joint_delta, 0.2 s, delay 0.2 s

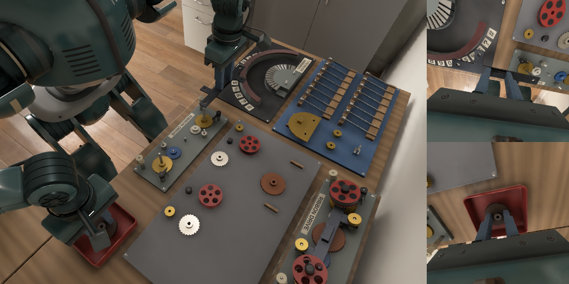R joints 115 71 -120 132 -87 80 -121, 330 -271 14, -1 1 -100, 0 -100 -1, 25. L joints 95 51 -82 129 101 -97 79, 336 168 87, -1 0 -100, 0 -100 0, 31. Torso joints 263. Base. Camera 604 -290 550, -31 49 -81, 82 57 2

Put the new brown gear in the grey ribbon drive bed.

R510484516492524512505502 L500500500500501500500469 B500500500
